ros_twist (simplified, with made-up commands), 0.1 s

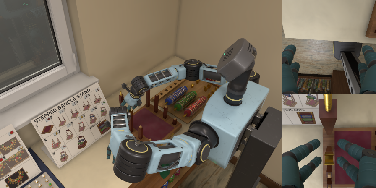R 546 63 224, 38 -2 -93, -6 -100 0, 30, tips 19 -23 131, 19 23 131, -19 22 131, -19 -22 131. L 368 301 255, 0 0 -100, 0 -100 0, 112, tips 19 66 131, 19 -66 131, -19 -66 131, -19 66 131. Base. Camera -126 751 1174, 48 -57 -66, -76 -65 0

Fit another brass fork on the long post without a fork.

right_twist: {linear: {x: -0.039, y: -0.170, z: 0.074}, angular: {x: 0.00, y: 0.00, z: 0.00}}
right_gripper: {position: 0.030}
right_thumb: {thumb_x: 0.000, thumb_y: 0.000, thumb_z: 0.000}
right_index: {index_x: 0.000, index_y: 0.000, index_z: 0.000}
right_middle: {middle_x: 0.000, middle_y: 0.000, middle_z: 0.000}
right_ring: {ring_x: 0.000, ring_y: 0.000, ring_z: 0.000}
left_twist: {linear: {x: 0.000, y: 0.000, z: 0.000}, angular: {x: 0.00, y: 0.00, z: 0.00}}
left_gripper: {position: 0.112}
left_thumb: {thumb_x: 0.000, thumb_y: 0.000, thumb_z: 0.000}
left_index: {index_x: 0.000, index_y: 0.000, index_z: 0.000}
left_middle: {middle_x: 0.000, middle_y: 0.000, middle_z: 0.000}
left_ring: {ring_x: 0.000, ring_y: 0.000, ring_z: 0.000}
cmd_vel: {linear: {x: 0.000, y: 0.000}, angular: {z: 0.00}}
